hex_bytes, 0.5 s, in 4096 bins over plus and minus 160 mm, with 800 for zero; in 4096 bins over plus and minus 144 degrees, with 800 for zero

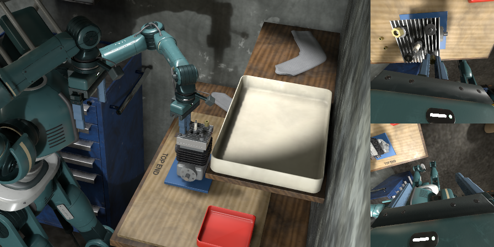R -209 713 1006, 0 100 0, -29 0 -96, 110. L 28 1018 1342, 0 100 0, -54 0 -84, 13. Base. Camera 1240, 2 60 80, 100 -3 0

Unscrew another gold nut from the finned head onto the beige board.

8008008008008008000007FD8017F47FC8004B0FFF800800800
